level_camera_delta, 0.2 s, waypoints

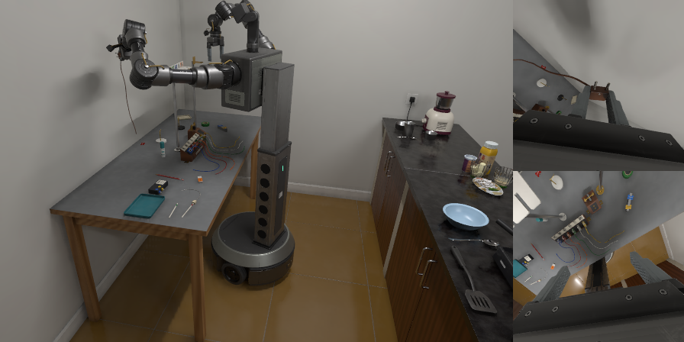R -231 371 2209, 0 100 0, 49 0 87, 110. L -679 321 1881, -51 51 70, -24 -86 45, 29. Base. Camera 1689, 2 45 89, 100 -4 0

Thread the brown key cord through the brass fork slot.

R500500499 L500500500500500500472 B500500500
